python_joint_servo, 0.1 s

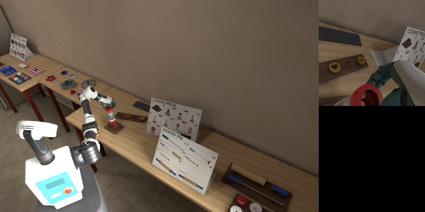R joints 63 7 45 -36 -105 81, 600 -407 234, 1 -1 -100, -12 -99 1, 51, tips 15 11 124, 24 77 125, 7 77 125, -10 43 56, -22 42 51. Torso joints 441. Base. Camera -851 -254 1380, 71 -29 -64, -42 -91 -6
arm.servo_j([1.094, 0.123, 0.784, -0.620, -1.825, 1.408])
arm.gripper.move(0.051)
arm.move_thumb(0.015, 0.011, 0.124)
arm.move_index(0.024, 0.077, 0.125)
arm.move_middle(0.007, 0.077, 0.125)
arm.move_ring(-0.010, 0.043, 0.056)
arm.move_little(-0.022, 0.042, 0.051)
torso.move(0.441)
base.move(0.000, 0.000, 0.000)

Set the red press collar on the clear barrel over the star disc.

arm.servo_j([1.096, 0.122, 0.785, -0.620, -1.831, 1.403])
arm.gripper.move(0.047)
arm.move_thumb(0.014, 0.010, 0.124)
arm.move_index(0.024, 0.078, 0.125)
arm.move_middle(0.007, 0.078, 0.125)
arm.move_little(-0.021, 0.041, 0.052)
